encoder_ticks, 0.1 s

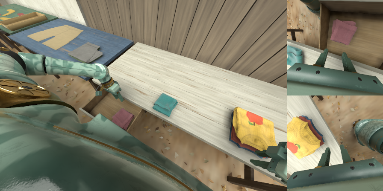R joints 108 78 -121 133 94 -82 8, 355 -327 942, 14 1 -99, -95 27 -13, 32. L joints 38 83 -66 115 105 -61 38, 322 352 843, 0 -35 -94, 5 94 -35, 45. Torso joints 351. Base. Head 32 56. Camera 122 38 1375, 47 30 -83, 53 -85 0
3277,2937,668,3567,3123,1113,2133,32,2475,2992,1301,3357,3247,1352,2485,45,351,0,0,2048,2411,2685

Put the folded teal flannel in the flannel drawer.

3277,2937,668,3566,3123,1113,2133,32,2516,2935,1316,3369,3218,1270,2592,48,351,0,0,2048,2411,2685
